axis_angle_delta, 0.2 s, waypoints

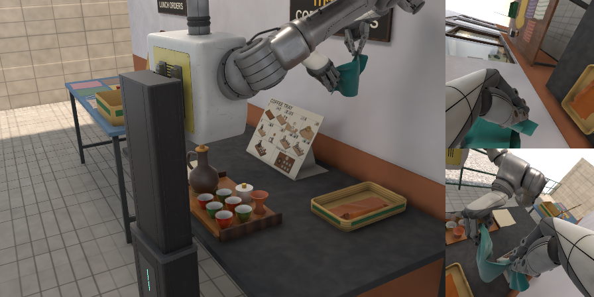R 658 -41 576, 0 0 -100, -41 91 0, 0, tips 17 41 136, 27 53 135, 7 54 136, -11 47 60. L 554 -28 468, 63 -8 -78, 12 99 0, 0, tips 18 -45 135, 25 -53 135, 7 -52 136, -11 -51 131. Base. Camera -576 -1086 828, 50 79 -36, 83 -55 -4

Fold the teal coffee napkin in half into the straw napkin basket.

right position: 0.5 -0.2 -1.8; rotation: 0.04 -0.05 -1.00 7.0; thumb: 0.2 1.9 -0.6; index: -0.4 -0.9 -0.3; middle: -0.2 -0.9 -0.4; ring: 0.0 0.0 0.0
left position: -0.9 0.1 0.3; rotation: 0.13 0.99 0.00 7.8; thumb: 0.2 -1.9 -0.8; index: -0.3 1.2 -0.5; middle: -0.1 0.6 -0.3; ring: 0.0 0.0 0.0
base: 0.0 0.0 0.0
